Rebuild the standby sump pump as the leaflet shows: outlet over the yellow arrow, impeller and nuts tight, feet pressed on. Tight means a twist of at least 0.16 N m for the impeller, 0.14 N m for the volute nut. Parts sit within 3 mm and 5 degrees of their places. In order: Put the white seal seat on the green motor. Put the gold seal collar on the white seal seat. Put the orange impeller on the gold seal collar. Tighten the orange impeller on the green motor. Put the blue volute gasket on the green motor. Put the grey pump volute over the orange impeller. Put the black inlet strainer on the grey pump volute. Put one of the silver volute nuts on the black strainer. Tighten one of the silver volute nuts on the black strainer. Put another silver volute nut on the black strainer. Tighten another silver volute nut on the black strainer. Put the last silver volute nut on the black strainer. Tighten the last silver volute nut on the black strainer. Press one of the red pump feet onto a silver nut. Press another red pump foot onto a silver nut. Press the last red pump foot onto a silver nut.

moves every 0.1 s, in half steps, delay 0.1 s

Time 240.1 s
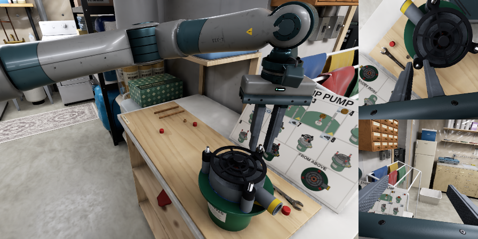C530 R562490259574507567567503426128e521543154 L549575339499600500401499489023e477520383

L496498501500356500500e503508497
L496498501500356500500
L498498501500354500500
L498498501502354499500
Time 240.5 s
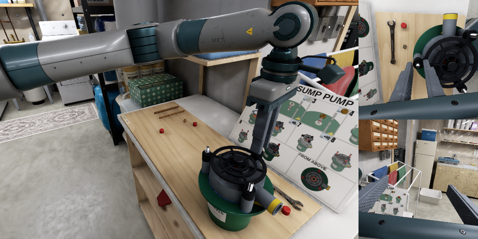C530 R562490259574507567567503426128e521543154 L549575339499600500441499420023e477521383

L498498501502354499500
L496498501502354499500
L496498501500354500500
L496498501500354500500
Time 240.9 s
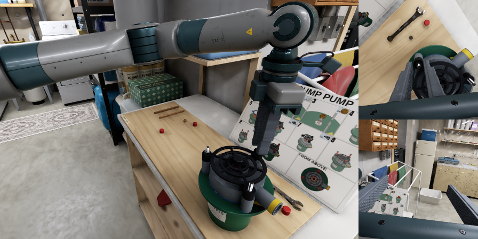C530 R562490259574507567567503426128e521543154 L549575339500600500520501402023e477520383

L498498501500354500500
L498498499500354500500
L496498499500354500500
L496498499500356500500
